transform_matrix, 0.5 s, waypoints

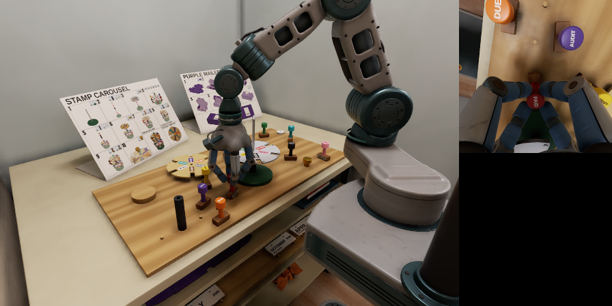R 420 168 80, 0 0 -100, 91 -42 0, 23, tips 0 -20 158, 21 0 158, 0 21 158, -21 0 158. Base. Camera -85 543 452, 73 -53 -43, -60 -80 -2
matrix: 0.423 0.906 0.003 0.420 0.906 -0.423 -0.004 0.168 -0.002 0.005 -1.000 0.080; gripper: 0.023; thumb: 0.000 -0.020 0.158; index: 0.021 0.000 0.158; middle: 0.000 0.021 0.158; ring: -0.021 0.000 0.158
base: 0.000 0.000 0.000

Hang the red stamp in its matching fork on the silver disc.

matrix: 0.326 0.946 0.004 0.402 0.946 -0.326 -0.003 0.157 -0.001 0.005 -1.000 0.137; gripper: 0.005; thumb: 0.000 -0.007 0.151; index: 0.002 0.000 0.148; middle: 0.000 0.003 0.148; ring: -0.002 0.000 0.148
